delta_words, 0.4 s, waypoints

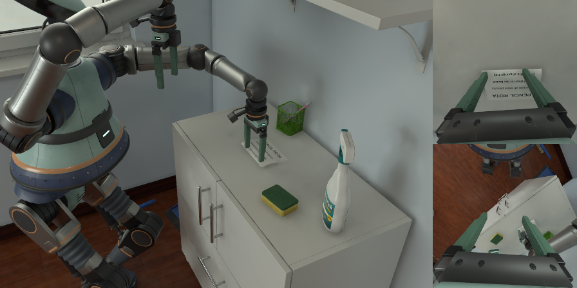R -140 504 1078, 0 100 0, 33 0 94, 80. L 120 816 1161, 1 100 1, -46 0 89, 80. Camera 846, 0 56 83, 100 1 0

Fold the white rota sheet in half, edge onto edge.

R away 1 tipaway 0 L left 14 down 18 away 27 tipaway 0
